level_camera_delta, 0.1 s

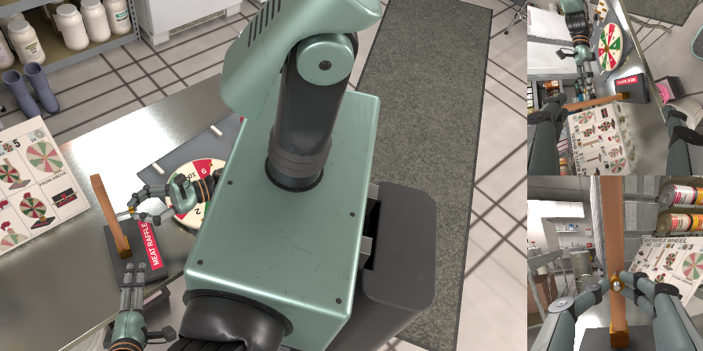R -239 915 530, -92 -1 -39, -39 0 92, 12, tips 0 -15 145, 12 14 146, -12 14 146. L -187 879 302, -7 57 82, 5 82 -57, 126, tips 0 75 145, 12 -74 147, -12 -74 147. Base. Camera 1127, 6 81 58, 100 -8 0

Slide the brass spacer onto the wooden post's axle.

R498501500500500500488t500513495i500490496m500491497 L500500500 B500500500
